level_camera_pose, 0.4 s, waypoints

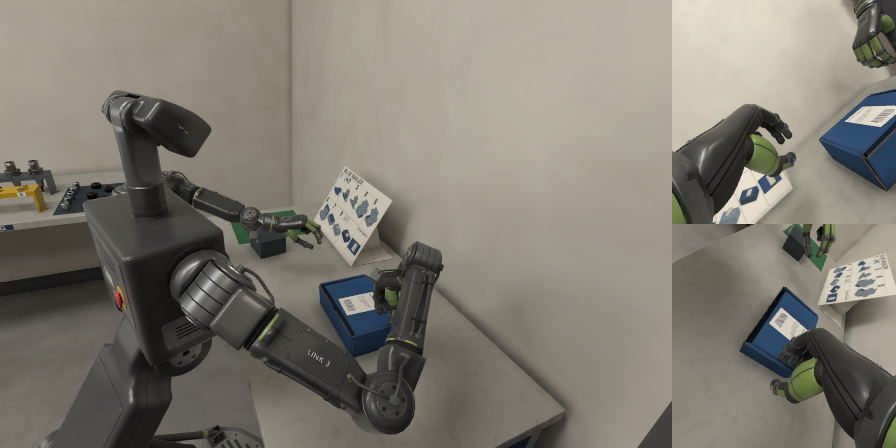R 160 603 695, 6 99 -13, -39 14 91, 32, tips 15 23 124, 21 71 126, 4 70 125, -12 70 121, -28 72 109. L -41 589 1015, 71 71 -2, -71 71 2, 21, tips 15 -29 124, 24 -65 125, 6 -64 125, -10 -40 66, -22 -39 59. Base. Camera 1569, 2 45 89, 100 -5 0
R540651424506599487461514591032t500500500i500500500m500500500r500500500l500500500 L490647504571571498429571502021t500500500i500500500m500500500r500500500l500500500 B500500500

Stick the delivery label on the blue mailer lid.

R545650416505599487461514591032 Lr500500499
